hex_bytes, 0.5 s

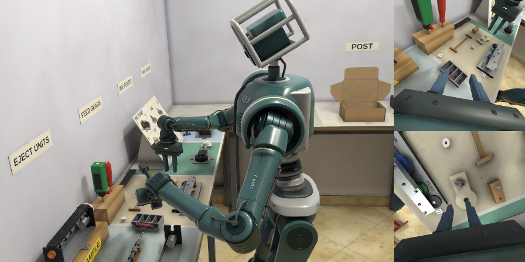R -154 702 1568, 1 100 0, -92 1 39, 29. L -193 645 1189, -24 63 74, 95 -1 32, 49. Base. Camera 780, -2 32 95, 100 6 0

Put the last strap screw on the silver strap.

892C768737F480DAE1B3A8008008008008008008F1800800800
